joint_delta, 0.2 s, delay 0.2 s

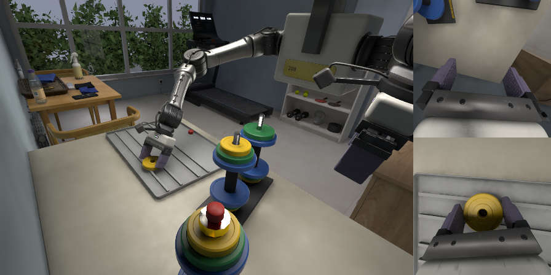R joints 74 28 -105 67 57 -36 -133, 704 -191 33, 56 14 -81, 24 -97 0, 73. L joints 100 50 -97 78 104 -86 -54, 606 348 308, 2 -17 -99, -99 -14 0, 94. Torso joints 382. Base. Camera 977 397 479, -59 -65 -48, -76 65 6

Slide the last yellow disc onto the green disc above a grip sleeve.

R551529517601485413561490 B500500500
